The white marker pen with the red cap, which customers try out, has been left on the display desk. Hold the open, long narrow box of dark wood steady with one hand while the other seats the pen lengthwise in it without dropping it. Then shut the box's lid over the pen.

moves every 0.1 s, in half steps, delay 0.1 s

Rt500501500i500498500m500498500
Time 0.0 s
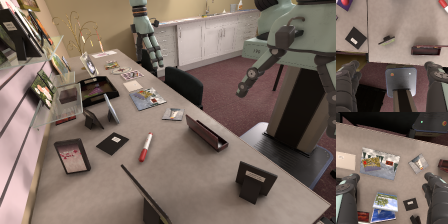C534 R468553438500600500558500419152t500408677i515590678m485590678e536439474 L553551323500600500442500581152t500592677i515409678m485409678e624430337

Rt500494497
Rt500510504i500495501m500495501
Rt500523508i500494501m500494501
Rt500523508i500493501m500493501
Rt500523506i500494501m500494501
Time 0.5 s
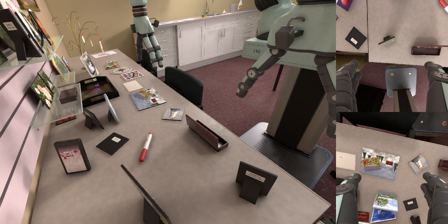C534 R468553438500600500558500419146t500417680i515585679m485585679e536439474 L553551323500600500442500581152t500592677i515409678m485409678e624430337

Rt500524504i500493501m500493501
Rt500524503i500494500m500494500
Rt500524501i500494500m500494500
Rt500525499i500494500m500494500
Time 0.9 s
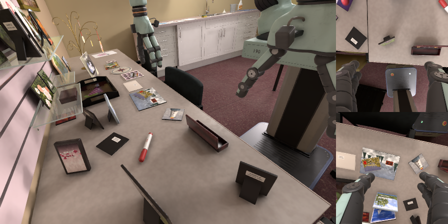C534 R468553438500600500558500419107t500447687i515577680m485577680e536439474 L553551323500600500442500581152t500592677i515409678m485409678e624430337

Rt500525498i500494500m500494500
Rt500525496i500494500m500494500
Rt500520494i500494499m500494499
Ri500496500m500496500
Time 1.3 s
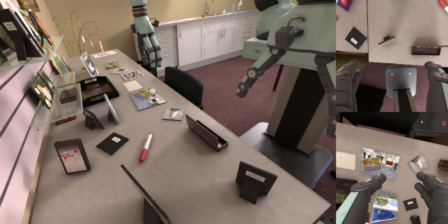C534 R468553438500600500558500419070t500477685i515569680m485569680e536439474 L553551323500600500442500581152t500592677i515409678m485409678e624430337

R500500496500504500500t500508496i500496499m500496499 Lt500496500i500504500m500504500
R502504489498508499500t500507496i500496500m500496500 L499502502t500493500i500508500m500508500
R505508477497516501500t500507495 L498504503502500501500t500490500i500510500m500510500
R505510465497524501500t500506495i500496499m500496499 L497504505t500490500i500510500m500510500
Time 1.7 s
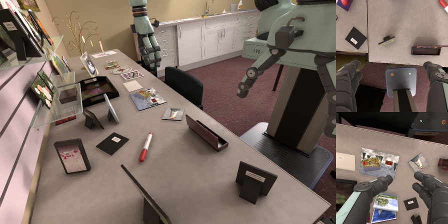C534 R468553437500600500556499417049t500492679i515564679m485564679e536440474 L553552323500600500442500581151t500588677i515414678m485414678e624430337

R506512457496532500500t500506495i500497499m500497499 L497506505503500502500t500491500i500510500m500510500
R508514453494536499500t500506495i500497499m500497499 L494508506505502503500t500493500i500510500m500510500
R508516453494536501500t500506495 L493510507505502503500t500494500i500510500m500510500
R508514453494536501500t500506495 L493510512505502503500t500494500i500511500m500511500
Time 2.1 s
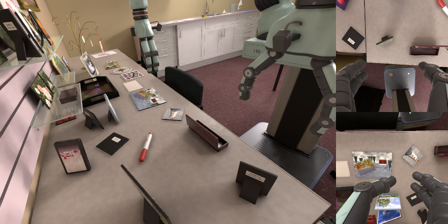C534 R470556428500600496537497407037t500500673i515559678m485559678e535441470 L553553324499600502442497581126t500576677i515427678m485427678e624431336

R507514450493536500500t500505495 L493512512505500503500t500493500i500511500m500511500
R509514451494536499500 L491516511507500504500t500493500i500511500m500511500
R509516451496536500500 L489516514506502506500t500492500i500511500m500511500
R506514452494536501500 L489516514507502507500t500492500i500511500m500511500
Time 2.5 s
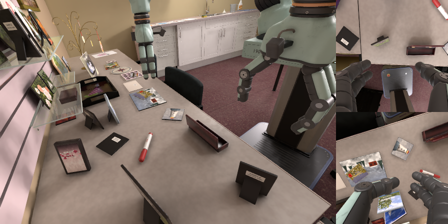C534 R471559418499600493510493401030t500506667i515559678m485559678e534442464 L551556326496600506443492582105t500568677i515440678m485440678e623432335

R509514451493536500500t500500499 L491518515508502505500t500491500i500511500m500511500
R508514453493536500500 L489522514508502505500t500491500i500512500m500512500
R507514450494536501500 L488522516508502505500t500491500i500512500m500512500
R507514450496536500500 L489522514508502505500t500491500i500512500m500512500
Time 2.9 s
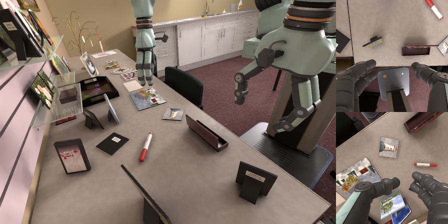C534 R473563407496599489483489402029t500507666i515559678m485559678e534443458 L548560330492599512445486582081t500558677i515454678m485454678e622435332

R509514451496536500500 L489520514507502507500t500491500i500505500m500505500
R508516453494536501500 L490522513507500507500t500490500i500505500m500505500
R507516455494536501500 L492524514507500504500t500489500i500504500m500504500
R507518458494536501500 L493524512507502504500t500489500
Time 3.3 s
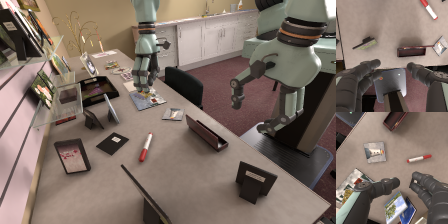C534 R474566397493599487458485411029t500507665i515559678m485559678e535444450 L545564333488598518446479582061t500546677i515463678m485463678e621439328

R506522459495536504500 L492524509508502505500t500497499i500504499m500504499
R508526465497536505500 L492526509508502505500t500494498i500506498m500506498
R508526465497536505500 L494528510507502504500t500499500i500500499m500500499
R506528468497536505500 L492526509506502506500t500497500i500498500m500498500
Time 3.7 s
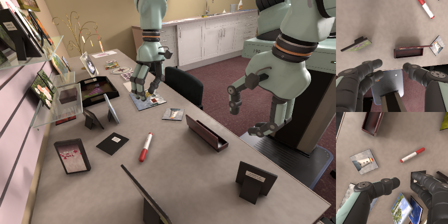C534 R476571388487598487436482426029t500507665i515559678m485559678e537445441 L544570335486596523448473581046t500538676i515469678m485469678e619443324

R506528468499536506500 L495526508507500504500i500497501m500497501
R507526466499536506500 L496528507507500504500t500499500
R508526465499536506500 L493528507507502504500
R506528468499538506500 L492526509506502506500
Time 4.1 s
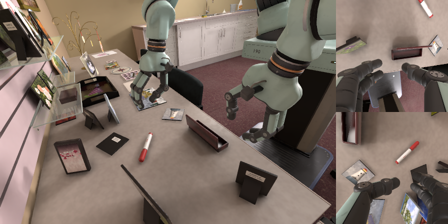C534 R477576381481598490419478446029t500507665i515559678m485559678e541448428 L542576337483595528449468580046t500535676i515467678m485467678e618448321

R506528468497536505500 L493524507506500506500
R507528466497536505500 L497522508505500503500
R507528466499536506500 L496520507505502503500
R505528465499536506500 L497518505505502503500
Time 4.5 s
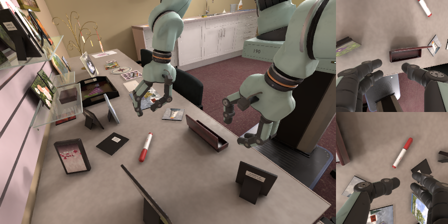C534 R478582374475597494408474470029t500507665i515559678m485559678e547453415 L541581339480593532451463579046t500535676i515467678m485467678e617453317

R506526464499536506500 L498518503
R507528466499536506500 L497514505503500502500
R506528468497536505500 L497512505503500502500
R506526468497534505500 L499510502
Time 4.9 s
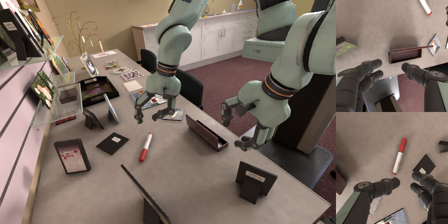C534 R479588367470596501405470496029t500507665i515559678m485559678e554461402 L540584340479591535453460578046t500535676i515467678m485467678e617457315

R504520474500526504500 L499508502502500501500
R503514483500518504500 L498504503
R501508491499510502500 L499502502
hold
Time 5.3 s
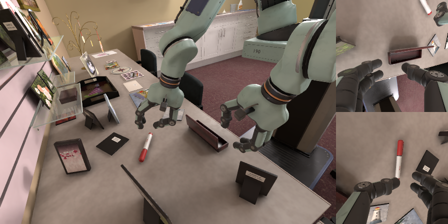C534 R480593362468595506407468516029t500507665i515559678m485559678e559469394 L540586341478591536453458578046t500535676i515467678m485467678e616459314

R500500500
hold
hold
R497504501 L499504502t500497500i500504500m500504500
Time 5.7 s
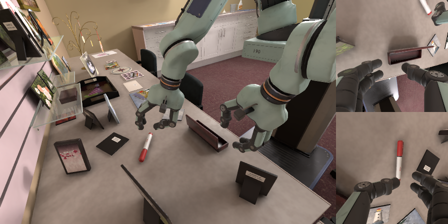C534 R480593361468595506407468517029t500507665i515559678m485559678e559469393 L539586341478591536453458578046t500535676i515467678m485467678e616459314

R495514504 L496512507t500495500i500505500m500505500
R490530505500498500500 L492526514i500505500m500505500
R486544508500496500500 L489540521t500495500i500504500m500504500
R485552509500496500500 L489548521t500498500i500502500m500502500e479538499
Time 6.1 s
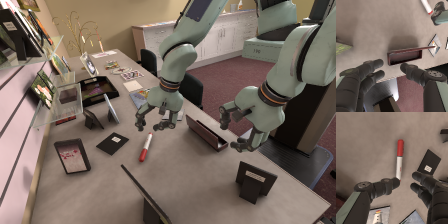C534 R479596362468595506407468516029t500507665i515559678m485559678e557472393 L539589342478591536453458578037t500531676i515471678m485471678e615461314

R485550509500496500500 L491546518t500493498i500505499m500505499e482540496
R490540505 L493540512t500499500i500501500m500501500e485534498
R495530504499498502500 L497532508t500495499i500504499m500504499e488526500
R499522502 L501524503t500502501i500499500m500499500e493518500
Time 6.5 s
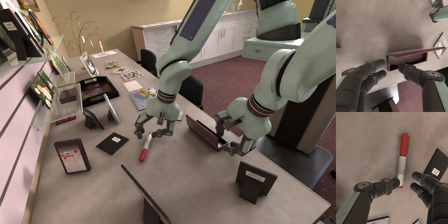C534 R476607364468595505406468514029t500507665i515559678m485559678e553480393 L536599346479591536453458578028t500526675i515475677m485475677e610469314

R500514500 L501516498i500499501m500499501e496510500
Li500498501m500498501e498506499
L500502500
Rt500499502
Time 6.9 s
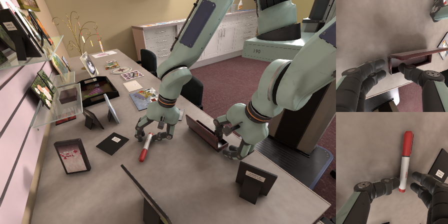C534 R476610364468595505406467514029t500507665i515559678m485559678e553482393 L536603346478591536453458578031t500527676i515474678m485474678e609472314

L500500500
Rt500498503i500498500m500498500 L500500500500502500500
Rt500497503i500489500m500489500
Rt500495504i500491501m500491501
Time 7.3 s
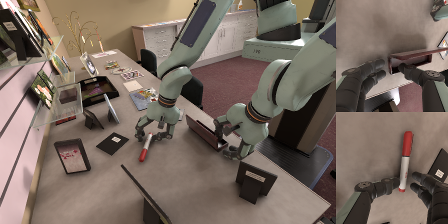C534 R476610364468594505407467514028t500507666i515558678m485558678e553482393 L536603346479591536454458578031t500527676i515474678m485474678e609472314

Rt500494504i500492501m500492501
R502504501t500493504i500493501m500493501
Rt500493503i500492500m500492500
Rt500492503i500492500m500492500
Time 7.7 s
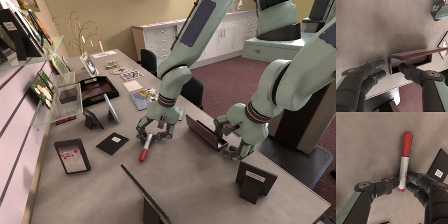C534 R475609364467594505407467514017t500506667i515545679m485545679e553482393 L536603346479591536454458578031t500527676i515474678m485474678e609472314

Ri500493500m500493500
Ri500493500m500493500
Rt500495503i500493500m500493500
Rt500498503i500494501m500493501
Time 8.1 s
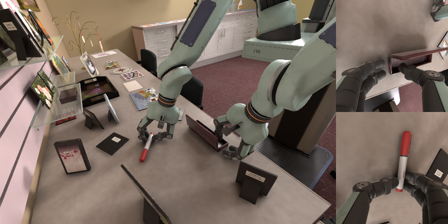C534 R475609364467594505407467514011t500504667i515538679m485538679e553482393 L536603346479591536454458578031t500527676i515474678m485474678e609472314

Rt500501502i500494501m500494501
Rt500503500i500493500m500493500
R502508501t500504499i500492499m500492499 Li500501500m500501500
R502506501t500504499 Lt500497500i500504500m500504500
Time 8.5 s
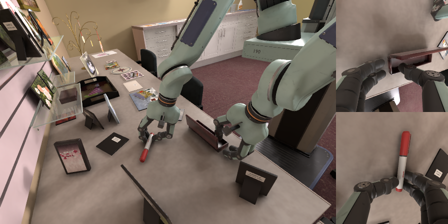C534 R475609364467594505407467514010t500505668i515537681m485537681e553482393 L537603346479591536454458578031t500527676i515474678m485474678e609472314

R502502501t500505498 L500502500t500496500i500505500m500505500
R503488502t500505497 Lt500496500i500505500m500505500
R505470503501498498500 L500504500t500496500i500505500m500505500
R508448503500496500500 L500504500t500496500i500505500m500505500
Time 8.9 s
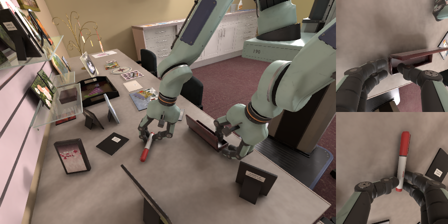C534 R476608364467594505407467513009t500505668i515537681m485537681e554481393 L536603346479591536454458578022t500524676i515479678m485479678e609473314

R512432503500494500500 L500504500t500496500i500505500m500505500
R514422504502494501500 L500504500t500496500i500505500m500505500
R515418507503494499500 L500504500t500496500i500505500m500505500
R523422509503492499500 L500504500t500496500i500505500m500505500
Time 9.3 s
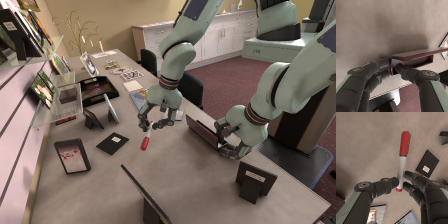C534 R478593365467594504406466509009t500505668i515537681m485537681e557469395 L536604346479591536454458578011t500519676i515485678m485485678e609473314

R534432514503488502500 L500504500t500496500i500505500m500505500
R552450523505482503500 Lt500496501i500506500m500506500
R571468530508476503500 L502502501t500501500i500502500m500502500
R587480535508472503500 Lt500495498i500503498m500503498
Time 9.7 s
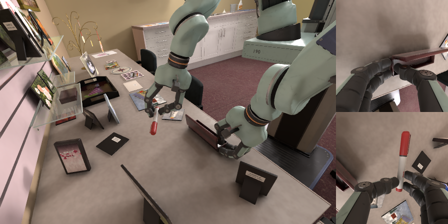C534 R489579369465593502407465495009t500506668i515537681m485537681e567450399 L536605346479591536454458578003t500516677i515490679m485490679e609474314

R592486538508470503500 Lt500490495i500507496m500507496
R593490539508468503500 Lt500486494i500509496m500509496
R593494539510468504500
R588504536507470504500 Li500509496
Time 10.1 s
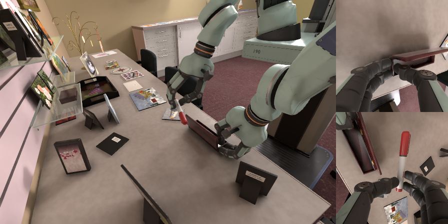C534 R509577378462592498412463472009t500506668i515537681m485537681e580439400 L536605346479591536454458578001t500514676i515490678m485491678e609474314

R579522532507474504500
R564542526508476503500
R551558520506480501500
R538554514504484500500
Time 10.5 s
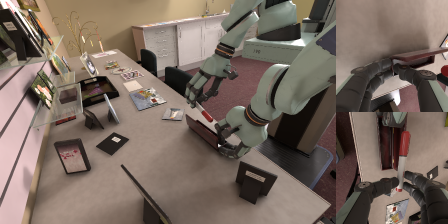C534 R522583383460591495419462456009t500506668i515537681m485537681e589439396 L537605346479591536454458578001t500514676i515490678m485491678e609474314

R526540511503490499500
R514522504500494500500
R504510500500498500500
hold
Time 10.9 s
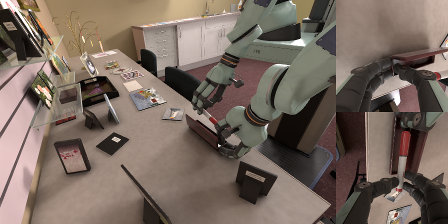C534 R527591385460591494422462450009t500506668i515537681m485537681e591446390 L537605346479591536454458578001t500514676i515490678m485491678e609474314

hold
R500500500
R501506498
R500514496
R498524492
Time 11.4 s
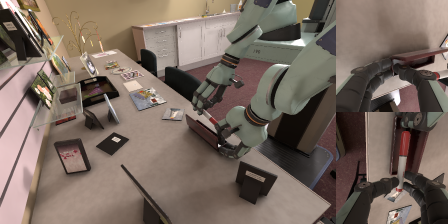C534 R527591384460591494422463450009t500506668i515537681m485537681e591446390 L537605346479591536454458578001t500514676i515490678m485491678e609474314

R497530489501500498500
R496532488502500497500
R494532487504500498500
R496526488505500496500
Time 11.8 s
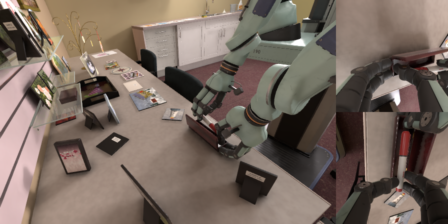C534 R527597382461592495421464450009t500506668i515537681m485537681e589452387 L537605346479591536454458578001t500514676i515490678m485491678e609474314

R496520491505498496500
R497516493503498495500
R498514496503500495500
R499508497503500495500
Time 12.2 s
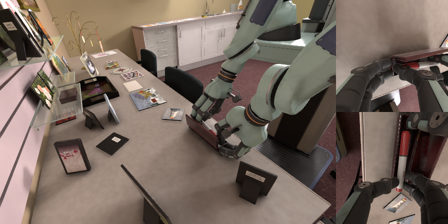C534 R526602380464593499421469448009t500506668i515537681m485537681e585456386 L537605346479591536454458578001t500514676i515490678m485491678e609474314

R501506498
hold
hold
hold
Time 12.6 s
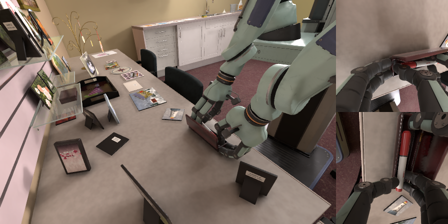C534 R526603380466594500420471447009t500506668i515537681m485537681e583456387 L537605346479591536454458578001t500514676i515490678m485491678e609474314

R500500500502500501500t500503494i500509500m500508500
Rt500503495m500509500
Rt500503495i500510501m500509501
Rt500502497i500510500m500506500
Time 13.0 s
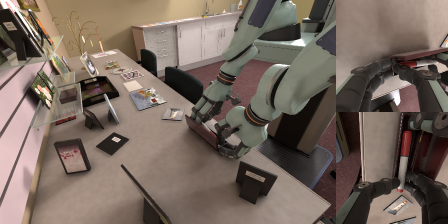C534 R526604380465594500420471447012t500508664i515543681m485542681e584456386 L537605346479591536454458578001t500514676i515490678m485491678e609474314

Rt500500501i500510500m500500499
Rt500500498i500506499m500497499
Rt500498500i500501499
Rt500497500i500494499
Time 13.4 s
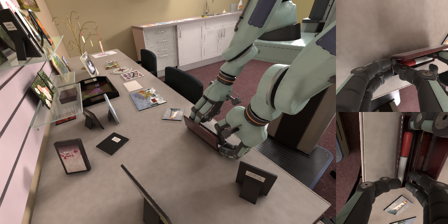C534 R526603380465594500420471447016t500509662i515551681m485545680e584456386 L536605346479591536453458578001t500514676i515490678m485491677e609474314

Rt500498499i500490499
Ri500491500
Rt500501499i500497500
Rt500502498i500502499m500500499
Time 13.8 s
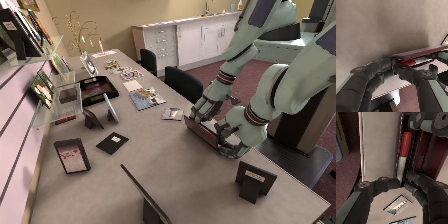C534 R526603380465594500420471447014t500507660i515543680m485544680e584456386 L536605346479591536453458578001t500514676i515490678m485491677e609474314

R499498502t500478512i500495498m500494498 Lt500490496i500507498m500505498
R502492504t500422518i500491498m500491498 Lt500497498i500502499m500502499
R505482503498500499500t500424514i500488499m500489498 L500500500t500501500i500499500m500499500
R504464498495498497500t500449503i500488500m500489500 L500498500
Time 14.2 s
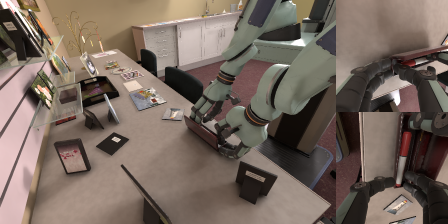C534 R526603380465594500420471447034t500482674i515539678m485539679e584456386 L536605346479591536453458578002t500515676i515490678m485491678e609474314

R500452493490496494500t500481497i500495500m500495500 L500494500i500499500m500499500
R489444484484496492500t500499499i500495500m500495500 L500484500t500501500i500499500m500499500
R477444472479494489500t500505500m500496500 L502476497t500503500i500497500m500497500
R465456462483494489500t500509500m500497500 L511464486t500507500i500492500m500491500
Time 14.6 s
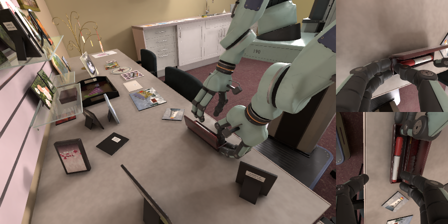C534 R526594378469595493420470448076t500431677i515529678m485530678e579445395 L537603346479591536454458578004t500516676i515488678m485490678e609473314

R454474460490496494500t500511500 L520456475t500510500i500489500m500488500
R455496458495498497500t500511500 L529448464t500511500i500487500m500486500
R463514461t500511500 L535448458
R478530475t500511500 L535448458t500503500
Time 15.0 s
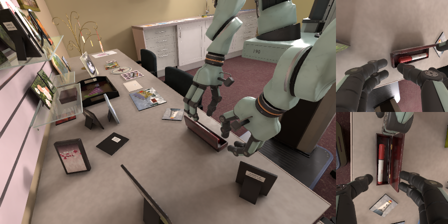C534 R517588370474595484420469448061t500443677i515527678m485527678e566442406 L541594341478591536454458578025t500526676i515478678m485479678e615465312

R497540489t500512500 L532450463
R515530502t500512500 L523460474
R523516512t500512500 L516472486
R529510518t500511500 L508486495
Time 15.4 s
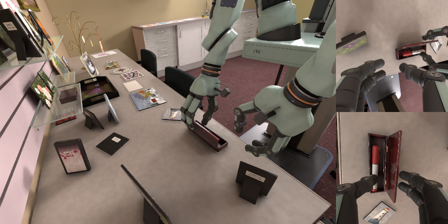C534 R516594366475595484420470448047t500457677i515527678m485527678e563448403 L547584334478591536454458578034t500529676i515473678m485473678e624457309

R530512521t500511500
R526514519t500502499i500498499m500498499
R524516515t500505498i500495499m500494499
R524518515t500503500i500500501m500499500
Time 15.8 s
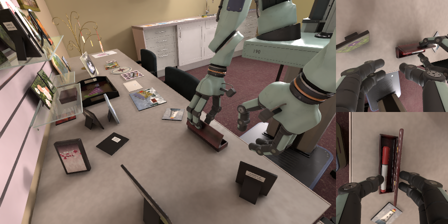C534 R522597371474595483420469448035t500468676i515526678m485526678e567448400 L548582333479591536454458578034t500529676i515473678m485473678e625456309

R524516515t500506500i500498500m500498500
R524512515t500509498i500495498m500496498
R520508513t500500501i500502500m500503500
R514506511t500497501
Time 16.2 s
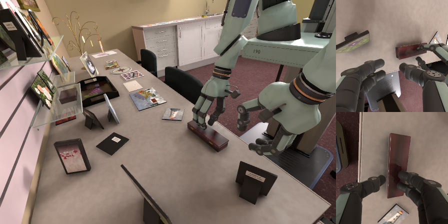C534 R527600373474595483420469448026t500475676i515523677m485523677e569450398 L548582333479591536454458578034t500529676i515473678m485473678e625456309

R507506504
R502504501m500502501
R500504500500500500500
hold
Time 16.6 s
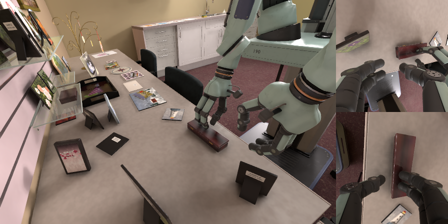C534 R529601375474595483420469448032t500472677i515526678m485526678e570450397 L548582333479591536454458578034t500529676i515473678m485473678e625456309

hold
R500498500t500496500i500505501m500504501 Lt500504500i500496500m500496500
R501490503t500493500i500510501m500509501 Lt500507500i500492500m500492500
R501474506t500490500i500512500m500512500 Lt500510500i500489500m500489500
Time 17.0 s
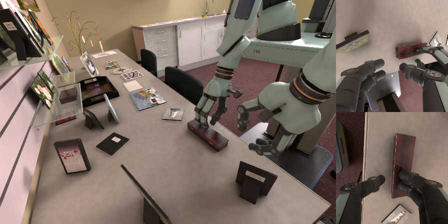C534 R529601375474595483420469448033t500471677i515527678m485527678e571450397 L548582333479591536454458578035t500530676i515472678m485472678e625456309

R502456513t500489500i500511500m500511500 Lt500511500i500489500m500488500
R502442523t500489500i500510500m500510500 Lt500511500i500489500m500488500
R504436531t500490500i500509500m500509500 Lt500509500i500491500m500491500
R504436531
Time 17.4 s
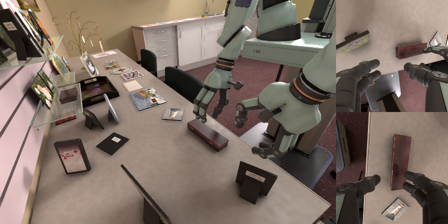C534 R529593378474595483420469448059t500459677i515540678m485540678e572442402 L548582333479591536454458578061t500542677i515459678m485459678e625456309

R504442528
R502458523
R500474514
R500488507
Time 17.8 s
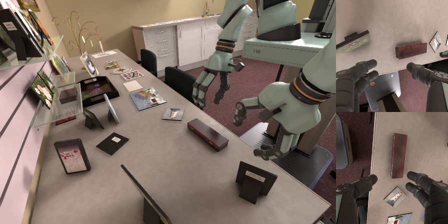C534 R530581384474595483420469448071t500453677i515546678m485546678e574431412 L548582333479591536454458578071t500548677i515454678m485454678e625456309

hold
hold
hold
hold
